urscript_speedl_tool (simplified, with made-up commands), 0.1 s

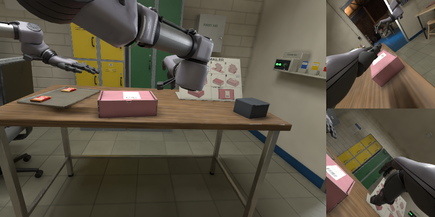R 30 100 656, -2 60 80, -29 -77 57, 70, tips 15 5 124, 24 89 125, 5 89 125, -11 40 66, -27 38 60. L -370 169 736, 36 93 2, -93 36 -5, 29, tips 55 -104 75, 30 -143 97, 5 -153 102, -20 -145 97, -44 -123 85. Base. Camera 1097, 2 33 94, 100 -6 0

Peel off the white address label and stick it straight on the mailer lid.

halt
